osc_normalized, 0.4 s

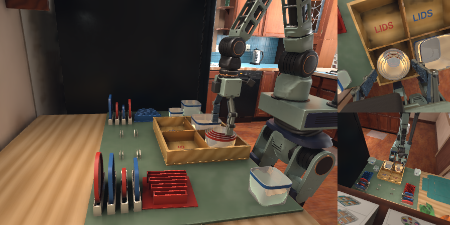R 366 80 110, 0 0 -100, 0 -100 0, 113. Base. Camera 718 786 408, -20 -93 -32, -98 19 4

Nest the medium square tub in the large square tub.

[0.001, -0.026, 0.055, 0.003, 0.000, -0.028, -0.63, 0.000, 0.000, 0.000]
